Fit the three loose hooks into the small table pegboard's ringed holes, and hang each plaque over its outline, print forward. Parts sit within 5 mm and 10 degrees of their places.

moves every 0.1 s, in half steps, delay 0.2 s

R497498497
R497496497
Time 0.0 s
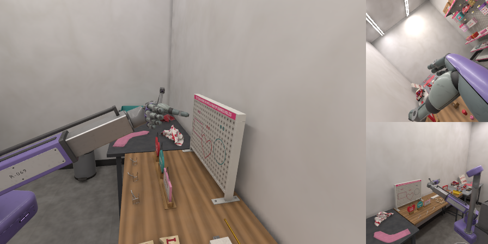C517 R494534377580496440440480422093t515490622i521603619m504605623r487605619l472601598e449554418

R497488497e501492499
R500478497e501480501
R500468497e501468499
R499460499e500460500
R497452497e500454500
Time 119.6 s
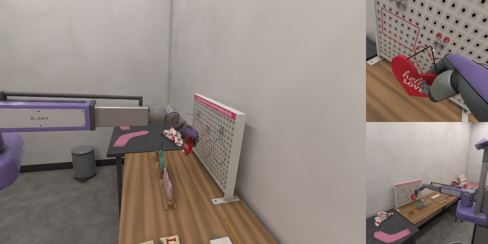C517 R510595467495595531592492539005t516546619i523567623m504565626r487568619l473570608e465549428

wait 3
R497498500
hold
hold
R499496499
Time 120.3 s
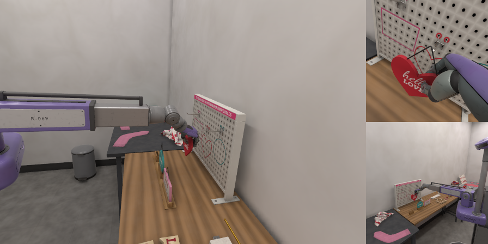C517 R510595467495595532592492539005t516546619i523567623m504565626r487568619l473570608e465549428

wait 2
R517496503500500506500
R537494508501502510500
R551498511500502508500
R551504511
R545510511
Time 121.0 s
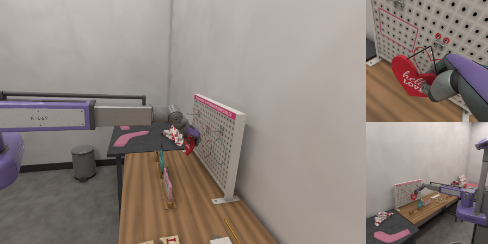C517 R515594468491594532592496538005t516546619i523567623m504565626r487568619l473570608e473548430

R540516511
R531520508
R521520504
R510514501
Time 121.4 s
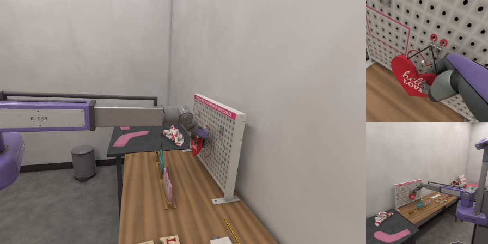C517 R524597471490594531592497538005t516546619i523567623m504565626r487568619l473570608e482551433

R503508500
hold
R499500499
hold
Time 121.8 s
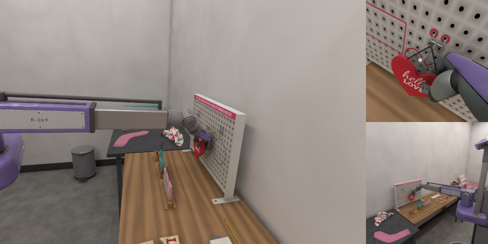C517 R526601471490594531592497538005t516546619i523567623m504565626r487568619l473570608e483553433

hold
hold
Rt499484503i500505500m500505500
Rt500482504i500504500
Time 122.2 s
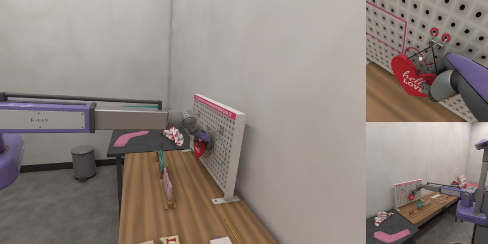C517 R527601471490594532592497538005t516546619i523567623m504565626r487568619l473570608e483554433

Rt501480505
Rt499491502i499503500m500504499
Rt499502499m500504499
Rt499506498i499502500m500504499
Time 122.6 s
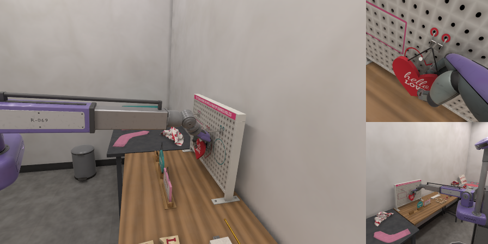C517 R527601471490594532592497538027t516529624i523571623m504569626r487568619l473570608e483554433

Rt500506499m500504499
Rm500504499
hold
hold
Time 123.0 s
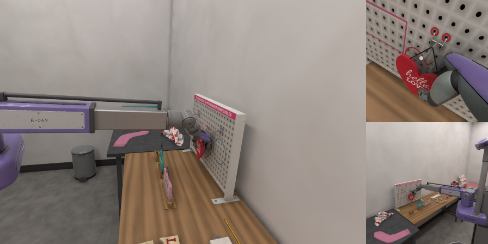C517 R526601471490594532592497538023t515533622i522573623m504569624r487568619l473570608e483554433

R501496499
Rm500507501
Rm500507501
Rm500508502
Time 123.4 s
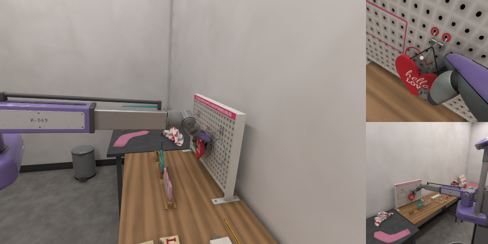C517 R526601471490594532592497538022t516534623i522573623m504569623r487568619l473570608e483554433

Rm500508502
Rm500508501
hold
hold
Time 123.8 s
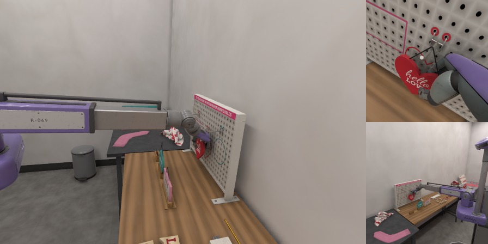C517 R526601471490594532592497538023t516534623i522573623m504572625r487568619l473570608e483554433

R504486496501500493500
R507470493504498484500m500505500
R510434487506498483500
R507406479504500484500
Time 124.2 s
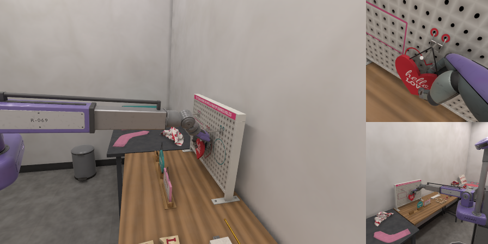C517 R526600471493594532592494538023t516534623i522573623m504572624r487568619l473570608e482554433

R477412469503502489500
R436444462500504492500
R402484459503502497500
R392512461506500500500
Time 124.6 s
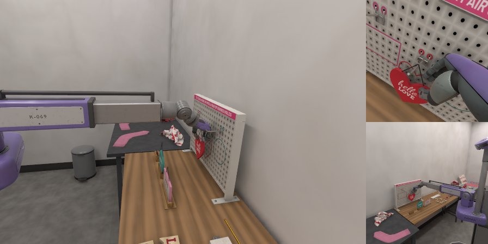C517 R524585466503594534591484537026t516534623i522573623m504576624r487568619l473570608e477544428

R395532461507500504500
R397542459507500504500
R398546458508498506500
R401546458507498507500i500501499
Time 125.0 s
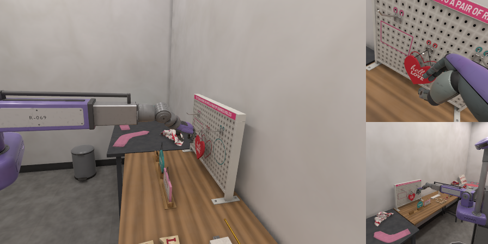C517 R501589458503592538592482535026t516534623i522573623m504577624r487568619l473570608e451548418

R415538463506500506500
R432532472504500504500
R456526485506500503500
R475522494506500503500i499499500
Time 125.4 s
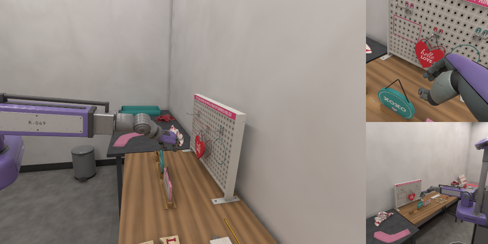C517 R483597451500590543592483535026t516534623i522574622m504577624r487568619l473570608e435555410

R490512499
hold
R499498499
Ri500501500
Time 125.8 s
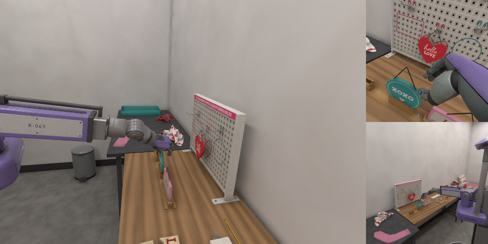C517 R480600451499589545593484534026t516534623i521573622m504577624r487568619l473570608e432558408

hold
R499506501
R496522510
R492540520500502500500
R487556527
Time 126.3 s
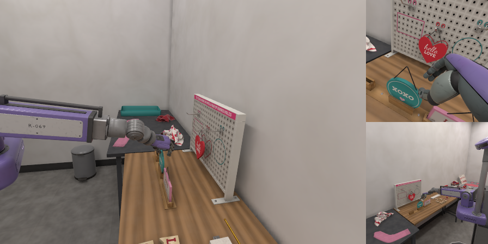C517 R479602451499589545592484534026t516534623i521574622m504577624r487568619l473570608e431560409

R489560528
R492552523
R494536517
R494520508
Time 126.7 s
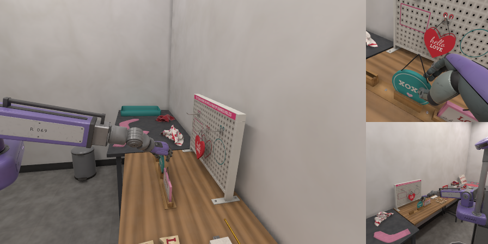C517 R477614457500589545593484533026t516534623i521574622m504577624r487568619l473570608e430569414

R497510503
hold
R500500500
hold
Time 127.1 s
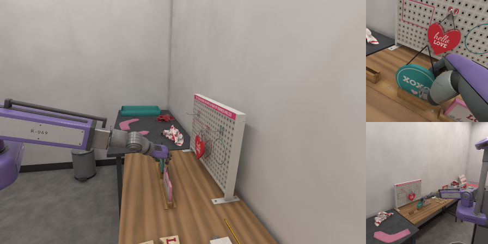C517 R477617458500589545593484533026t516534623i521574622m504577624r487568619l473570608e430571415

hold
Rt499506499i501496500m500500499
Rt501515495i502496500m499496501
Ri502496500
Ri501496500m499496501
Ri500496500m500494500
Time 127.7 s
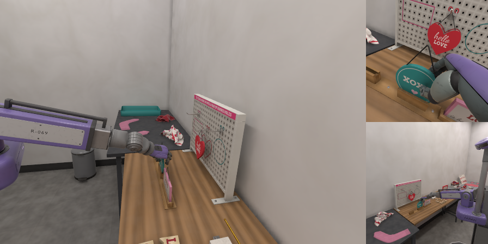C517 R477617458500589545593484533015t516543620i522571622m504575625r487568619l473570608e430571415

Rt501504499m500493499
Rt502507497i499496500m500493499
Rt503509496m501493499
Rt503509496m501493499
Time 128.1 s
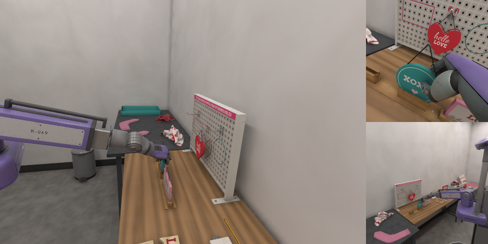C517 R477617458500589545593484533006t517547619i522569623m503567624r487568619l473570608e430571415

Rt502510495m501493498
Rm500491497
hold
hold
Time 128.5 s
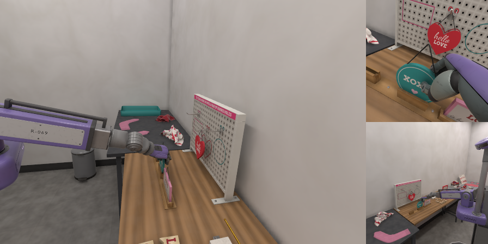C517 R477617458500589545593484534004t517548619i522569623m503565625r487568619l473570608e430571415

R499490499
R500478500
R501464499
R501456499
R501442499
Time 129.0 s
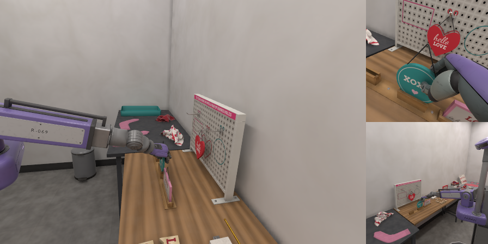C517 R477613459499589545593484534004t517548619i522569623m503564624r487568619l473570608e430568415

R504436496
R531434477500498500500
R559438457500496503500
R581446442
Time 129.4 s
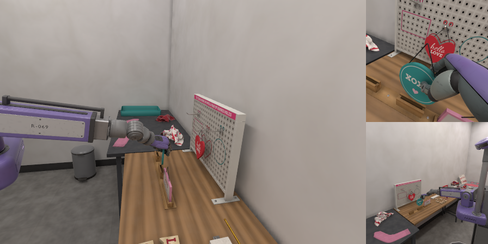C517 R479601457499590544593484534004t518548619i522570623m503563624r487568619l473570608e432559414

R583454436501498501500
R586458433500498500500
R585458435500498500500
R585460438500498500500
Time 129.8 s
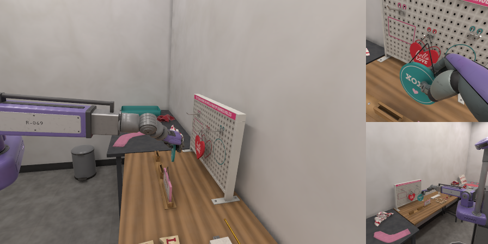C517 R493593446497589545592485536004t518548619i522570623m503563624r487568619l473570608e444552407

R586458439500498500500
R575466450
R562472466500498500500
R544484484500498500500
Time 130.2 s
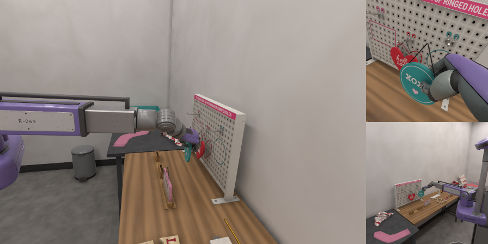C517 R513584433496590544592486538004t518548619i522570623m503563624r487568619l473570608e466544394

R530490496
hold
R503496500
hold
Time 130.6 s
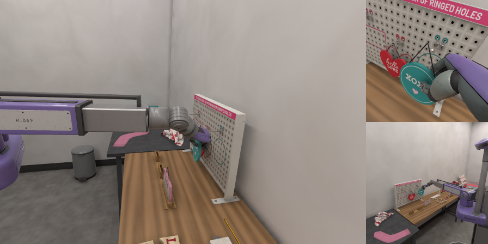C517 R519582431495590544591486539004t518548619i522570623m503563624r487568619l473570608e473542392

hold
R508498500503490503500
R517498500506480506500
R524498501507476507500
R525498503507478507500
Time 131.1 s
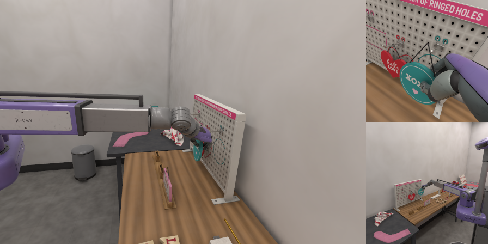C517 R521582431490589545589487544004t518548619i522570623m503563624r487568619l473570608e478543391

R534500506504486507500
R542504508
R545512514
R541518513
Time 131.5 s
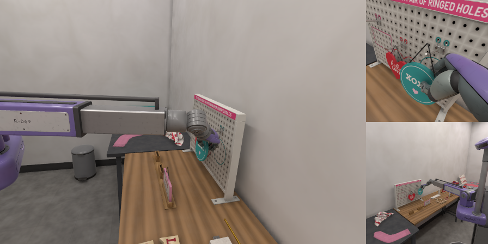C517 R528582432482587546584490553004t518548619i522570623m503563624r487568619l473570608e490543390

R531520508
R520520506
R508514503
R503508500
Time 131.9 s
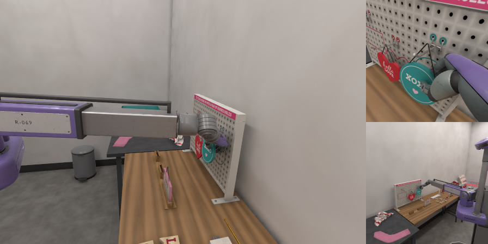C517 R535587434481587546584490553004t518548619i522570623m503563624r487568619l473570608e497547392

R499504499
hold
Rt498503498r501500500
Rt496504497
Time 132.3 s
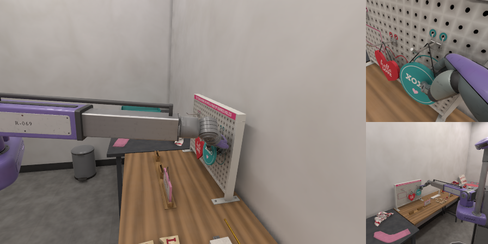C517 R536588434482587547584489553004t518548619i522570623m503563624r487568619l473570608e498549392

Rt496506496
R497496500t495509495
Rt496512494
R497494500500498497500t497514493r499500500
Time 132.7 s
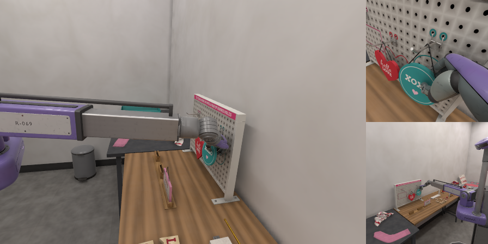C517 R536588434482587547584489553004t517546619i522569623m503562624r488568619l473570608e498549392

R497490500
R499492499499500499500
R499498499499500499500
R499502499
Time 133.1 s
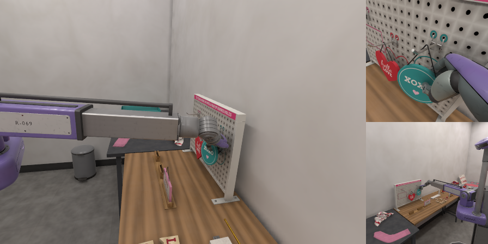C517 R535588434482587546584489553004t515548618i522569623m503565624r487568619l473570608e498548392

hold
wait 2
R497494500
R496492499
R497492500500506500500
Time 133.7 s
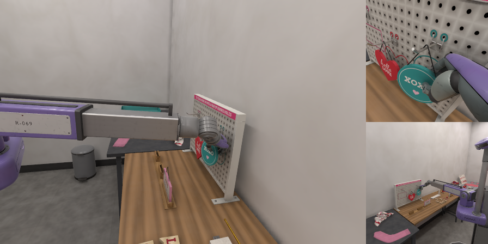C517 R536588434483587546584488554004t515548618i522569623m503565624r487568619l473570608e497548392

R497494500500512500500
R497494503500516500500
R497496503501516499500
R500496503501518499500
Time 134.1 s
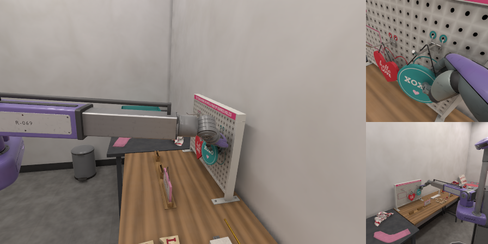C517 R535587435485587546586489549004t515548618i522569623m503565624r487568619l473570608e495547393

R499498501501516499500
R499502501499510499500
R499506499
hold
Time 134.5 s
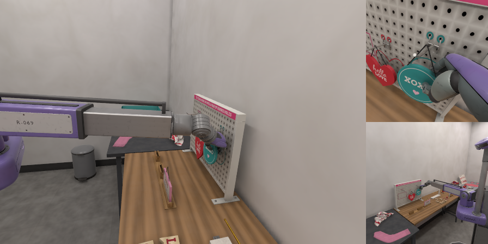C517 R536587435491587548591488539004t515548618i522569623m503565624r487568619l473570608e491548395

hold
hold
Rt501490503i500505500m500505500
Rt503483505i500504500
Rt506481505i500504500
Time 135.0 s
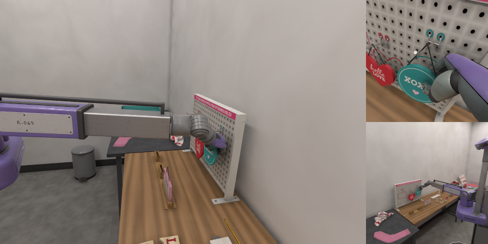C517 R536588435492587548592488538004t515548618i522569623m503565625r487568619l473570608e491548395

Rt502485503i500502500m500504499
Rt498498500
Rt496504499m501501499
Rt497506499i499500500
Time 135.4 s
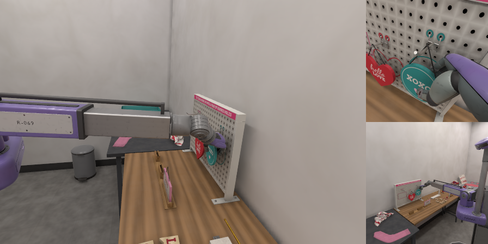C517 R536588435492587548592488538028t518529623i522574623m503571624r487568619l473570608e491548395

hold
hold
R501492493503502494500
R504480482504502487500
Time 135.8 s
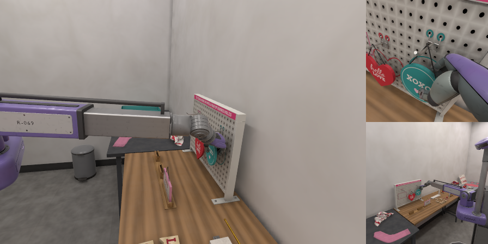C517 R536588435492587548592488538023t515534622i521574623m504571623r487568619l473570608e491548395

R510454462506500483500
R510438445504500484500
R484458439501502490500
R452494441500504497500
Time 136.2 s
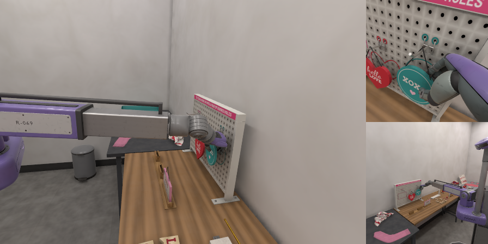C517 R538582430499587550590479537023t515535622i521574623m504571623r487568619l473570608e489545389

R425528453499504501500
R415544461497504503500
R411552468
R411554470497502503500
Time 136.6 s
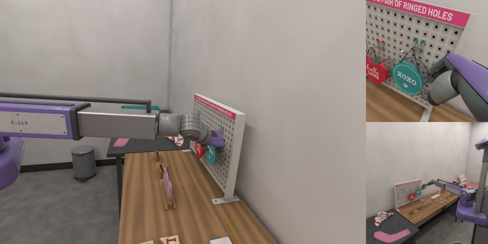C517 R528583420503587550591477535023t515535622i521574623m504571623r487568619l473570608e475547381

R409556472496502504500
R409554475496500504500
R411554473496500504500
R415554475496502504500
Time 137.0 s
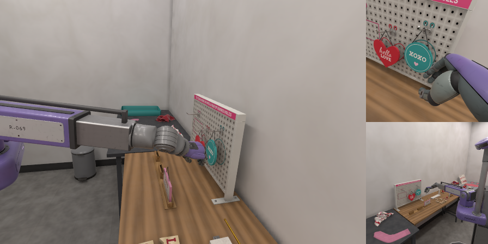C517 R510594414502588548592479534023t515535622i521574623m504571623r487568619l473570608e457556377

R428550479496502504500
R445542487
R467532496497500503500
R483522503
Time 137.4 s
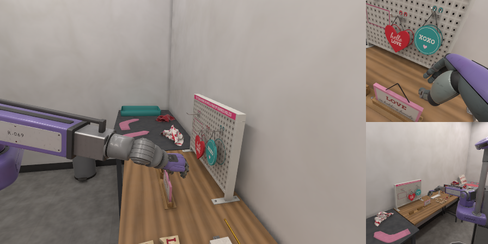C517 R493605409501589546593482533023t515535622i521574623m504571623r487568619l473570608e443563375

R493512504
hold
hold
hold
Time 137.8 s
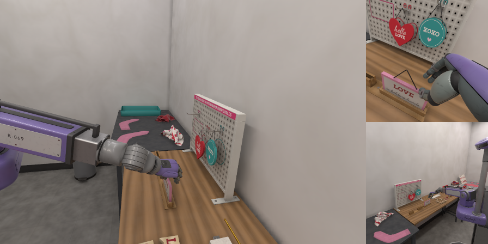C517 R490609410500589545593483533023t515535622i521574623m504571623r487568619l473570608e441565375

hold
R497516506
R494534514
R492552523
R490558527499502499500
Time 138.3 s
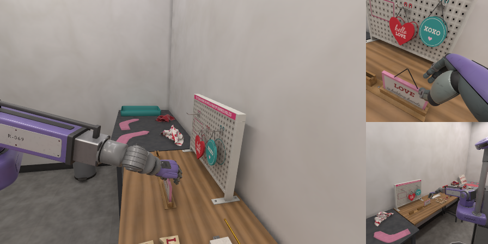C517 R490612411500589545593483533023t515535622i521574623m504571623r487568619l473570608e441568377

R492552525
R493542521
R497526511
R497514506
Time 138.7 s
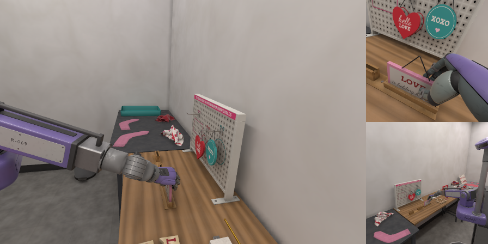C517 R488623416500589545593483533023t515535622i521574623m504571623r487568619l473570608e440577381

R497506503
hold
hold
hold
